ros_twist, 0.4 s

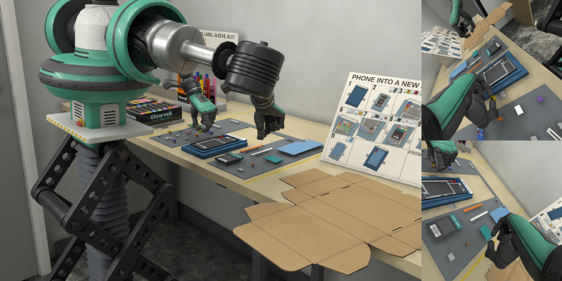R 390 -231 95, 1 0 -100, 90 43 1, 2, tips 17 34 107, 18 60 108, 6 43 75, -10 40 66, -21 39 60. L 406 92 36, 0 1 -100, -5 100 1, 2, tips 18 -34 106, 19 -58 108, 7 -45 64, -10 -41 58, -22 -41 52. Base. Camera -534 -1125 522, 59 74 -32, 78 -63 -1

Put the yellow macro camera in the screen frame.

right_twist: {linear: {x: 0.000, y: 0.000, z: 0.000}, angular: {x: 0.00, y: 0.00, z: 0.00}}
right_gripper: {position: 0.003}
right_thumb: {thumb_x: 0.000, thumb_y: 0.000, thumb_z: 0.000}
right_index: {index_x: 0.000, index_y: 0.000, index_z: 0.000}
right_middle: {middle_x: 0.000, middle_y: 0.000, middle_z: 0.000}
right_ring: {ring_x: 0.000, ring_y: 0.000, ring_z: 0.000}
right_little: {little_x: 0.000, little_y: 0.000, little_z: 0.000}
left_twist: {linear: {x: 0.057, y: -0.121, z: -0.017}, angular: {x: 0.00, y: 0.00, z: 0.00}}
left_gripper: {position: 0.000}
left_thumb: {thumb_x: 0.000, thumb_y: 0.000, thumb_z: 0.000}
left_index: {index_x: 0.000, index_y: 0.000, index_z: 0.000}
left_middle: {middle_x: 0.000, middle_y: 0.000, middle_z: 0.000}
left_ring: {ring_x: 0.000, ring_y: 0.000, ring_z: 0.000}
left_little: {little_x: 0.000, little_y: 0.000, little_z: 0.000}
cmd_vel: {linear: {x: 0.000, y: 0.000}, angular: {z: 0.000}}
